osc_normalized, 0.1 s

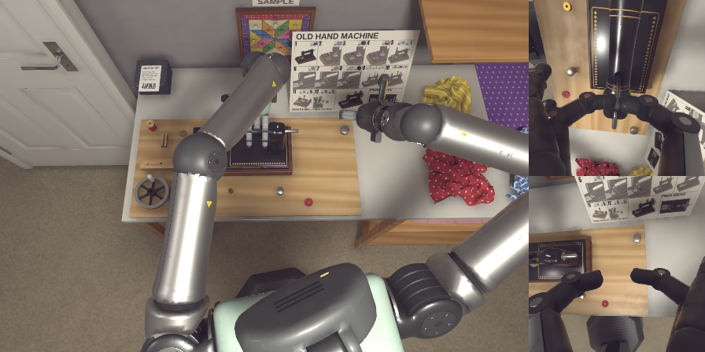R 542 -271 377, 57 0 -82, -13 -99 -9, 28, tips 0 -24 129, 23 99 133, 0 22 131, -23 101 131. L 637 -8 256, -5 4 -100, 98 -17 -6, 0, tips 0 10 128, 23 -78 145, 0 -7 130, -23 -81 144. Base. Camera 119 55 1199, 34 -5 -94, -18 -98 -1

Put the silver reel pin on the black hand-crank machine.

[0.000, 0.000, 0.000, 0.000, 0.000, 0.000, 0.55, 0.000, 0.000, 0.000, 0.000, 0.000, 0.000, 0.000, 0.000, 0.000, 0.000, 0.000, 0.000, -0.001, -0.002, -0.007, 0.000, 0.000, 0.000, 1.00, 0.000, 0.000, 0.000, 0.000, 0.000, 0.000, 0.000, 0.000, 0.000, 0.000, 0.000, 0.000, 0.000, 0.000, 0.000]
